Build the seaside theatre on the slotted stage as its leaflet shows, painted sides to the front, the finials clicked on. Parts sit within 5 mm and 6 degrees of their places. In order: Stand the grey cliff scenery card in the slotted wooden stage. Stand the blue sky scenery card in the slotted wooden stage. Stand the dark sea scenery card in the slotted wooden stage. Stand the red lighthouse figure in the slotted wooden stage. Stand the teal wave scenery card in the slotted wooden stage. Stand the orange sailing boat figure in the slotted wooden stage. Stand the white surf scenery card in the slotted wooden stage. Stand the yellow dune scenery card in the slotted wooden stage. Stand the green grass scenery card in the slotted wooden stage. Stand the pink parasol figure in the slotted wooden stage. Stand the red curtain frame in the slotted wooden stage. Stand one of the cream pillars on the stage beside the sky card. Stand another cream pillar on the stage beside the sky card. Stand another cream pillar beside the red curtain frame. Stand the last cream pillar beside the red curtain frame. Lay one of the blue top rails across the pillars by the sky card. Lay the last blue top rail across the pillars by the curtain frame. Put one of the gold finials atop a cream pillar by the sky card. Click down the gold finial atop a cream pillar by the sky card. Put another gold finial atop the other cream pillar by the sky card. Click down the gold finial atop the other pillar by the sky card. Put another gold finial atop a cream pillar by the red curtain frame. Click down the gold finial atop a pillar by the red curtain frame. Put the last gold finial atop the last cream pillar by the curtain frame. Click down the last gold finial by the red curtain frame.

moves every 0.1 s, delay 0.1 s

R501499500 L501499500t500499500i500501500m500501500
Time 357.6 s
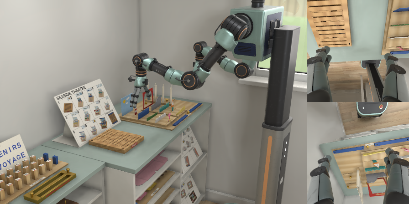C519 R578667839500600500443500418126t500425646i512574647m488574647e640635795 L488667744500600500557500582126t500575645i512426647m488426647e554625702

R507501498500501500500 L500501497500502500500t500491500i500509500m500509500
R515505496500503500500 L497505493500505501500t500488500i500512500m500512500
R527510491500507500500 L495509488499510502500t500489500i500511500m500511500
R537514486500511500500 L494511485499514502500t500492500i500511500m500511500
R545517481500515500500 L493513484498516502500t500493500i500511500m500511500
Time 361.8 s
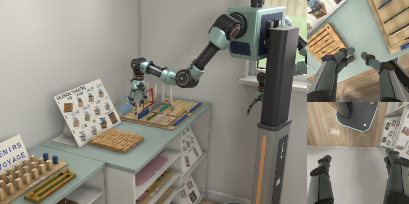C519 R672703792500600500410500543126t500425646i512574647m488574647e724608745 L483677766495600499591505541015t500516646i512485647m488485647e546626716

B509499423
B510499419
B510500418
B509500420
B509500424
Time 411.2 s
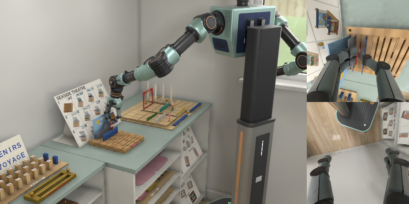C519 R668703798500600500420500560126t500425646i512574647m488574647e710607742 L447693737483598509586519453000t500508645i512493646m488492646e513602687

L501504499500495501500
L502505500
L501505501
L501504501
L501504501
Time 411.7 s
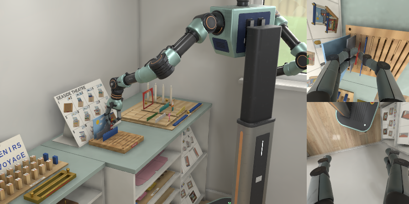C519 R668703798500600500420500560126t500425646i512574647m488574647e710607742 L447696736482598509588520457000t500508645i512493646m488492646e515605688

L501505500
L501505500
L501505500
L501503501
hold
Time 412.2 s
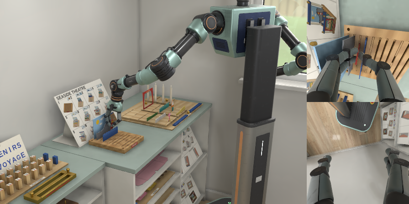C519 R668703798500600500420500560126t500425646i512574647m488574647e710607742 L447699736482598509588520457000t500508645i512493646m488492646e516607689

Lt500493497m500505498
L500500500
hold
Lt500497499i500503499m500503499
L501499500t500499500i500501500m500501500
Lt500501500i500498500m500499500
L501498500t500503500i500497500m500497500
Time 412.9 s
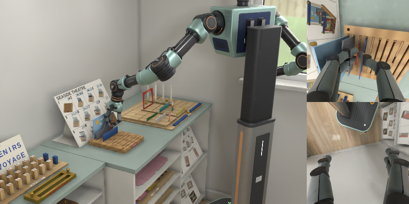C519 R668703798500600500420500560126t500425646i512574647m488574647e710607742 L447699736482598509588520457000t500508645i512492647m488492647e516607689

Lt500504500i500496500m500496500
L501498500t500506500i500494500m500494500
L502498499i500493500m500496500
L502498499i500493500
L502494500t500502500i500493500
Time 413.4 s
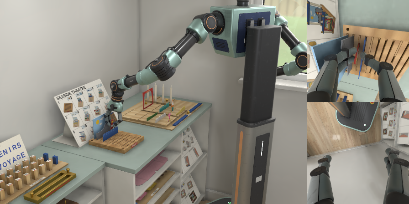C519 R668703798500600500420500560126t500425646i512574647m488574647e710607742 L448699736482598508588520457011t500514645i512488646m488486647e516606688

L501485500
L501477500i500498500
L501471501i500502500
L504473502500498500500
L509482505499495499500
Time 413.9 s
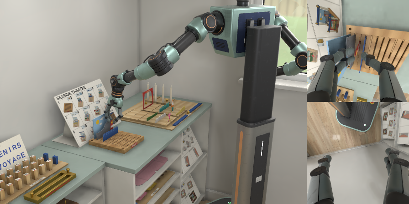C519 R668703798500600500420500560126t500425646i512574647m488574647e710607742 L448689736481598508588520457015t500516645i512484646m488486647e511595683

L518491509499490499500
L527498515500486499500
L533501519500484499500
L535501520500484499500
L530500517500487499500
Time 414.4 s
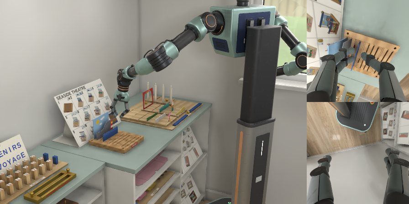C519 R668703798500600500420500560126t500425646i512574647m488574647e710607742 L460687742482598504596519477014t500516645i512485646m488486647e513597682

L524500513500490499500
L515500508500494499500
L508500504
hold
hold
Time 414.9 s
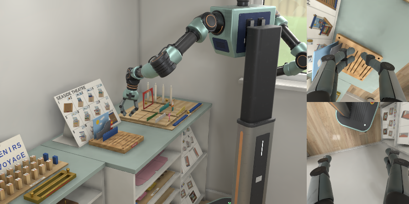C519 R668703798500600500420500560126t500425646i512574647m488574647e710607742 L468687747483598502598517490014t500516645i512485646m488486647e516601682

L500499500
B500500495
B499500484
B498500471
B496501459
B496501449
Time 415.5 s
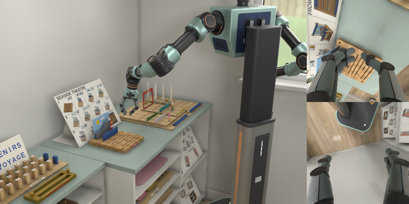C519 R671703796500600500424500565126t500425646i512574647m488574647e710607735 L469687756483599503597517484014t500516645i512485646m488486647e512601690

B495501439
B495501430
B494502425
B494502422
B494501420
